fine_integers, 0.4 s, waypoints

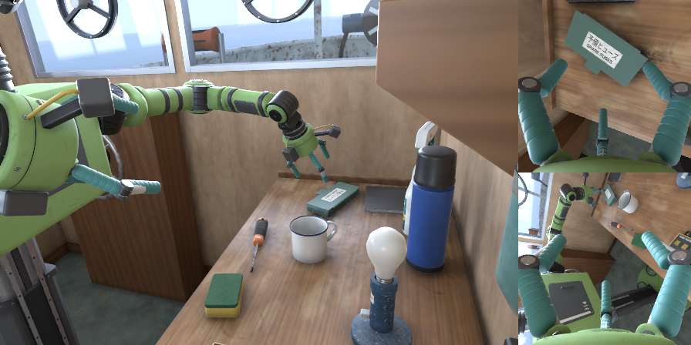R 393 -103 386, 16 88 -44, 83 -36 -42, 102. L 483 516 114, 30 34 -89, 59 -80 -11, 102. Camera 682 -423 522, -34 86 -38, 94 34 -8
39330,-10344,38571,-19114,-9285,-7794,10194,48324,51647,11446,-27074,-8485,-5790,10200

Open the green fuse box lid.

39326,-10357,38568,-19101,-9290,-7785,10200,50204,52717,8468,-26852,-8807,-5229,10198
